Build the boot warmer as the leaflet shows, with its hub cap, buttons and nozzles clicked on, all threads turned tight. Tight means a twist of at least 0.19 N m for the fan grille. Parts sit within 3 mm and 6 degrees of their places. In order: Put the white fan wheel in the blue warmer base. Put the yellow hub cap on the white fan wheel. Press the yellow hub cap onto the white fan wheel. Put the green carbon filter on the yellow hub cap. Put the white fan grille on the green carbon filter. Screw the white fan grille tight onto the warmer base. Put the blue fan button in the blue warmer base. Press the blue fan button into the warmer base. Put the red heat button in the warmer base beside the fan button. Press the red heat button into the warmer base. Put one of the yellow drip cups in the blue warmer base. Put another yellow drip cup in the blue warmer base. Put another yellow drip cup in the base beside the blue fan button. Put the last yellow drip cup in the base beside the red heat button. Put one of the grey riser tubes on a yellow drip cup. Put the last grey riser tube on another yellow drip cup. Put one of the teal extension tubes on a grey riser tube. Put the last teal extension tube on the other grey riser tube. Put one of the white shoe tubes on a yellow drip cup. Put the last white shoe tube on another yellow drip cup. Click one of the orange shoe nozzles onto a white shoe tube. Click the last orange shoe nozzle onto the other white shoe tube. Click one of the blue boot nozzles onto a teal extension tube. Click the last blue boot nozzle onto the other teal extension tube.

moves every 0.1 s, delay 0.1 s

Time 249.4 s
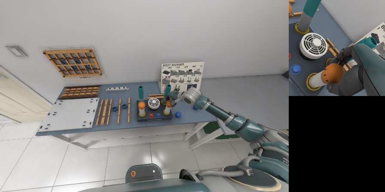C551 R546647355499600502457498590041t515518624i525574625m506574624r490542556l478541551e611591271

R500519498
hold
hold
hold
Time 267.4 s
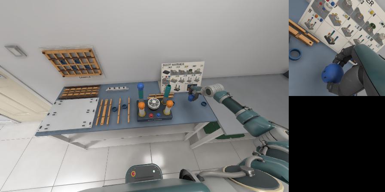C551 R595655374500600500490500600041t515519624i524575625m505575625r490542557l478541552e611587271

R462458503
R461459502
R462459502
R462459502
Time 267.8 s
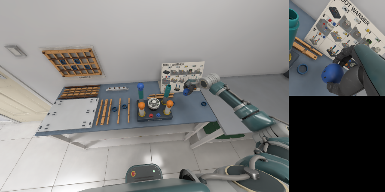C551 R578636376500600500490500600041t515519624i524575625m505575625r490543556l478542551e611585274

R462459502
R461461502
R461465502
R459471503
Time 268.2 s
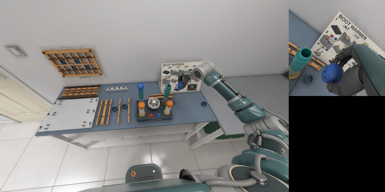C551 R564621377500600500490500600041t515519624i524575625m505575625r490543556l478542551e606585282

R460477503
R463484502
R473490501
R486496499
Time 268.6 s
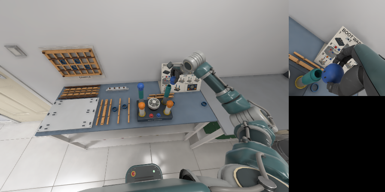C551 R547609379500600500490500600041t515519624i524575625m505575625r490543556l478542551e599586292

hold
hold
R500499499
hold
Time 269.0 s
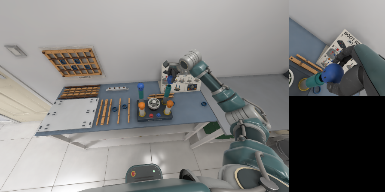C551 R544608379500600500490500600041t515519624i524575625m505575625r490543556l478542551e597587294

hold
R498500499
hold
R499500499
R499500499
hold
R499502499
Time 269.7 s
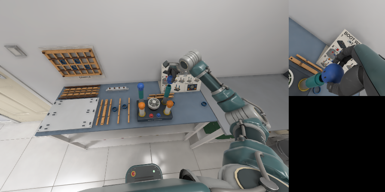C551 R544609379500600500490500600041t515519624i524575625m505575625r490543556l478542551e597587294

R499512498
R499523498
R499523498
R499516498e502502496
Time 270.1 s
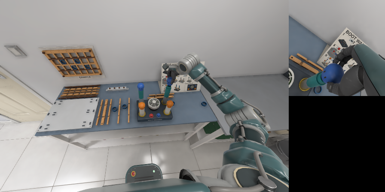C551 R544614379500600500490500600041t515519624i524575625m505575625r490543556l478542551e597589293

R499510498
R499509498
R499509499
R499510499
